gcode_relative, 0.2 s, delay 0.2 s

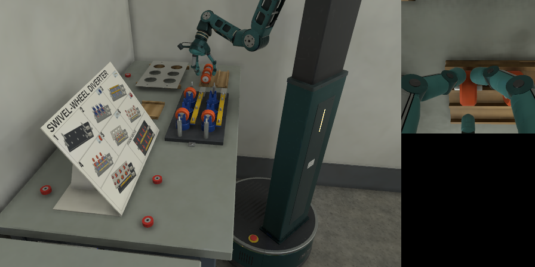R 428 108 62, 0 0 -100, 22 -98 0, 44, tips 0 -12 152, 10 6 153, -58 34 153. Base. Camera -655 1026 632, 64 -54 -55, -65 -76 1

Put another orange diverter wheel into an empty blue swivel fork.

G91 G1 X-0.4 Y-0.8 Z-7.8 A0.0 B0.0 C0.0 S44.4
